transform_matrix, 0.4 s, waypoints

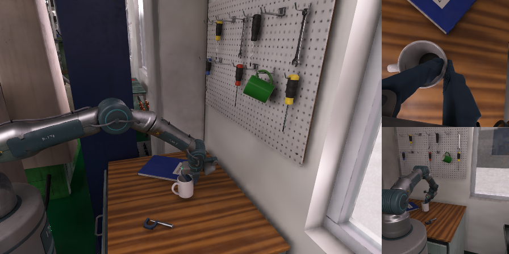R 793 66 90, 16 39 -91, 93 -36 0, 6. Camera 305 -793 757, 45 82 -35, 88 -48 1
matrix: 0.325 0.933 0.156 0.793 0.845 -0.361 0.394 0.066 0.424 0.004 -0.906 0.090; gripper: 0.006

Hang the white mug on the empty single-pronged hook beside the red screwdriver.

matrix: 0.329 0.933 0.147 0.793 0.844 -0.361 0.397 0.065 0.424 -0.006 -0.906 0.192; gripper: 0.000
